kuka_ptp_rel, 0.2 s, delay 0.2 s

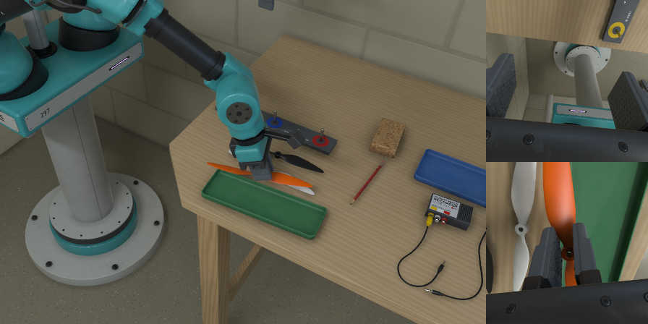R joints -13 56 83 -33 31 16, 784 -89 869, 30 12 -95, 37 -93 0, 15. L joints -11 24 99 -22 62 22, 598 258 1080, 0 0 -100, 0 -100 0, 94. Camera 1141 -767 1658, -37 61 -71, 84 54 3

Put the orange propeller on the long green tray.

R: PTP_REL {A1 0.51, A2 0.74, A3 -0.75, A4 -2.00, A5 0.06, A6 3.84}
R: GRIP(0.5)
